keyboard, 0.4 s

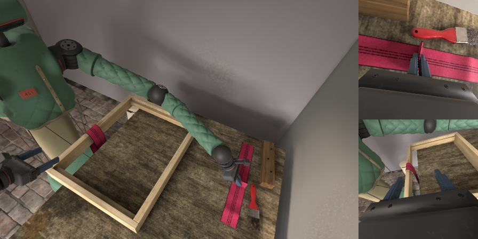R -450 625 367, 39 40 83, 90 0 -43, 80. L 363 873 399, 56 78 -28, -44 0 -90, 5. Camera 890, 5 73 68, 100 -7 0

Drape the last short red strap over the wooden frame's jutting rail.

R> d2 f1 L> a2 r23 w1
